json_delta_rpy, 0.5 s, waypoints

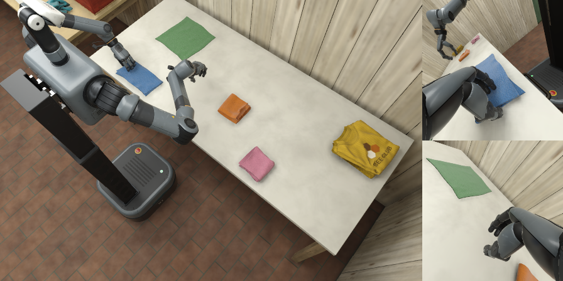R 547 -145 906, 0 1 -100, 97 26 1, 31, tips 17 23 123, 26 71 125, 6 70 124, -15 71 121. L 385 271 820, 0 -10 -99, 0 99 -10, 44, tips 17 -17 124, 26 -77 125, 6 -77 125, -15 -77 121. Base. Camera -128 -928 2230, 30 32 -90, 66 -75 -4

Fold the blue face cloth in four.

{"right": {"position": {"x": 0.2, "y": 0.0, "z": -0.2}, "rotation": {"roll": 0.0, "pitch": 0.4, "yaw": 0.0}, "thumb": {"thumb_x": 0.1, "thumb_y": -0.6, "thumb_z": -0.2}, "index": {"index_x": 0.1, "index_y": -0.1, "index_z": 0.0}, "middle": {"middle_x": 0.0, "middle_y": 0.8, "middle_z": 0.1}, "ring": {"ring_x": -0.2, "ring_y": 0.8, "ring_z": 0.1}}, "left": {"position": {"x": 0.1, "y": 0.3, "z": -2.7}, "rotation": {"roll": 2.6, "pitch": 0.0, "yaw": 0.0}, "thumb": {"thumb_x": 0.0, "thumb_y": -0.7, "thumb_z": 0.0}, "index": {"index_x": 0.3, "index_y": -0.9, "index_z": 0.0}, "middle": {"middle_x": 0.0, "middle_y": -0.3, "middle_z": 0.1}, "ring": {"ring_x": -0.1, "ring_y": 0.4, "ring_z": 0.0}}}
